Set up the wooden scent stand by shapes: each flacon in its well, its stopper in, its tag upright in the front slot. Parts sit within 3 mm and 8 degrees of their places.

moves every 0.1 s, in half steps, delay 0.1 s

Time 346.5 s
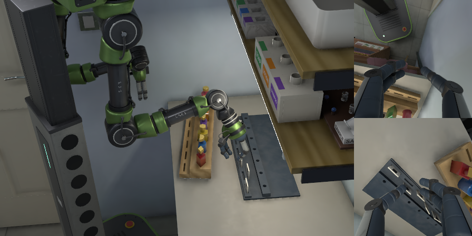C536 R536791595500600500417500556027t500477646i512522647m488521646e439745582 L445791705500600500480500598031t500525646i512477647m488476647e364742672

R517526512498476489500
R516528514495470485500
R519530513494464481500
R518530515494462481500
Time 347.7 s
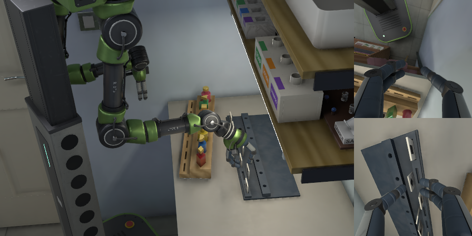C536 R546806601527596500404527504027t500477646i512522647m488521646e432744580 L445791705500600500480500598031t500525646i512477647m488476647e364742672

R509512505500488494500
R505506504
hold
hold
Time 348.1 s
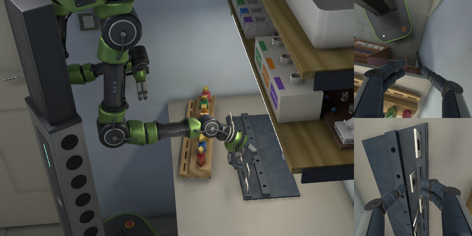C536 R548809603531595502405531496027t500477646i512522647m488521646e433744580 L445791705500600500480500598031t500525646i512477647m488476647e364742672

hold
Ri500495501m500496501
Ri500496501
Ri500495501m500496501
Ri500494499m500495500
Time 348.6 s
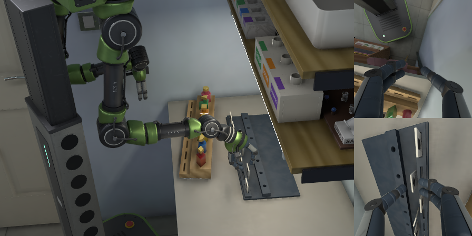C536 R548809603531595502405531495025t500477646i512519648m488519647e433744580 L445791705500600500480500598031t500525646i512477647m488476647e364742672

Ri500493499m500494500
Ri500493499m500494500
Ri500493499m500494499
Ri500494499m500493499
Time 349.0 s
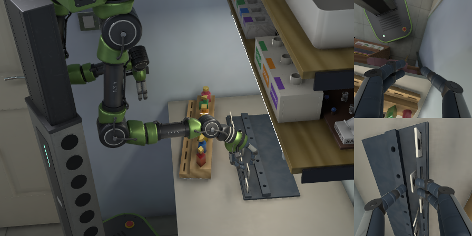C536 R548809603531595502405531495018t500477646i512512647m488513647e433744580 L445791705500600500480500598031t500525646i512477647m488476647e364742672

Ri500496499m500494499
Rm500496499
hold
hold
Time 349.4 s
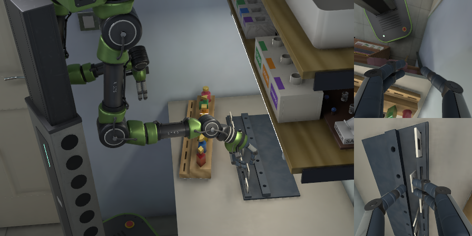C536 R548809603531595502405531495012t500477646i512507646m488506646e433744580 L445791705500600500480500598031t500525646i512477647m488476647e364742672

R498516499
R496532501499500502500
R496540501
R497536501
R498524499
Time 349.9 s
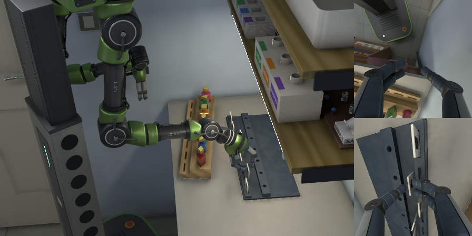C536 R548813603530595502405530495012t500477646i512507646m488506646e433744581 L445791705500600500480500598031t500525646i512477647m488476647e364742672

hold
hold
hold
hold
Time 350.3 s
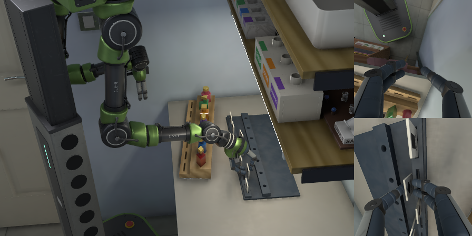C536 R548816603530595502405530495012t500477646i512507646m488506646e434744581 L445791705500600500480500598031t500525646i512477647m488476647e364742672

Rt500507500i500494497m500494497
hold
Ri500495497m500495497
Ri500497497m500497497
Rt500503499i500496497m500496497
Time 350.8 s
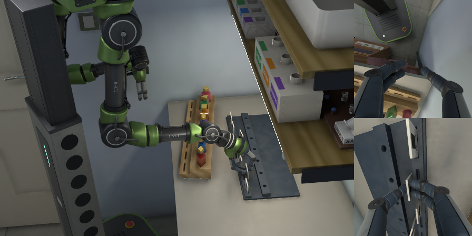C536 R548816603530595502405530495002t500483646i512502644m488502643e434744581 L445791705500600500480500598031t500525646i512477647m488476647e364742672

Rt500504499i500495497m500496497
Rt500505498i500494496m500494496
Rt500506498i500493496m500493496
Rt500507496i500492495m500492495
